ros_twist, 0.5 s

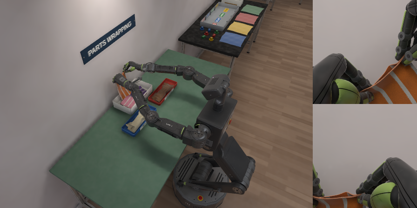R 823 -63 281, 60 56 -57, 73 -12 67, 0, tips 13 40 125, 22 50 126, 3 52 126, -13 46 122, -28 49 109. L 820 30 259, 68 -22 -70, -71 3 -71, 0, tips 14 -37 125, 21 -50 125, 4 -48 126, -12 -47 121, -27 -49 109. Base. Camera -171 995 1407, 38 -57 -73, -84 -54 -1

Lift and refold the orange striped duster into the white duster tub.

right_twist: {linear: {x: -0.042, y: 0.002, z: -0.030}, angular: {x: 0.03, y: 0.17, z: 0.01}}
right_gripper: {position: 0.000}
right_thumb: {thumb_x: 0.000, thumb_y: 0.000, thumb_z: 0.000}
right_index: {index_x: 0.000, index_y: 0.000, index_z: 0.000}
right_middle: {middle_x: 0.000, middle_y: 0.000, middle_z: 0.000}
right_ring: {ring_x: 0.000, ring_y: 0.000, ring_z: 0.000}
right_little: {little_x: 0.000, little_y: 0.000, little_z: 0.000}
left_twist: {linear: {x: -0.041, y: 0.002, z: -0.032}, angular: {x: -0.01, y: 0.15, z: 0.00}}
left_gripper: {position: 0.000}
left_thumb: {thumb_x: 0.000, thumb_y: 0.000, thumb_z: 0.000}
left_index: {index_x: 0.000, index_y: 0.000, index_z: 0.000}
left_middle: {middle_x: 0.000, middle_y: 0.000, middle_z: 0.000}
left_ring: {ring_x: 0.000, ring_y: 0.000, ring_z: 0.000}
left_little: {little_x: 0.000, little_y: 0.000, little_z: 0.000}
cmd_vel: {linear: {x: 0.000, y: 0.000}, angular: {z: 0.000}}
